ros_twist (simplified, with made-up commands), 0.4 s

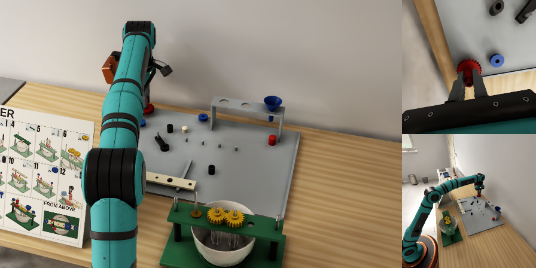R 921 308 915, 0 0 -100, -99 -10 0, 16. Base. Camera -219 -282 1801, 74 26 -62, 33 -94 0

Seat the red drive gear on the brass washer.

twist: {linear: {x: -0.136, y: -0.104, z: 0.102}, angular: {x: 0.00, y: 0.00, z: 0.16}}
gripper: {position: 0.012}
cmd_vel: {linear: {x: 0.000, y: 0.000}, angular: {z: 0.000}}
